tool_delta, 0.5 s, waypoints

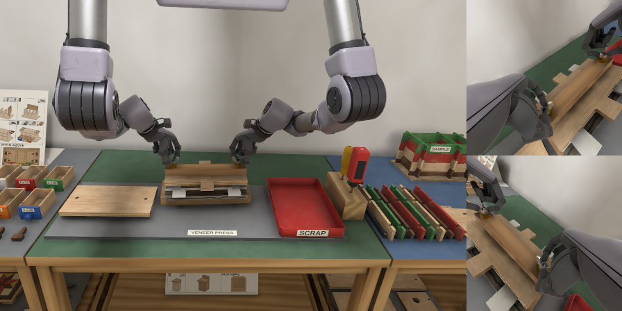R 41 488 957, -21 96 -17, -43 7 90, 6, tips 16 31 109, 22 61 110, 5 43 75, -11 40 66, -27 38 60. L -169 486 931, 24 96 -12, -21 -7 -97, 6, tips 16 -31 109, 22 -61 109, 5 -43 71, -11 -40 66, -27 -38 59. Base. Camera 1467, 2 44 90, 100 -5 0

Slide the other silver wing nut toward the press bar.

R500500500500500500494t501506497i500492497m500500497r500500497l500500497 L500502503500500500496t500498499i500505500m500500503r500500500l500500500 B500500500
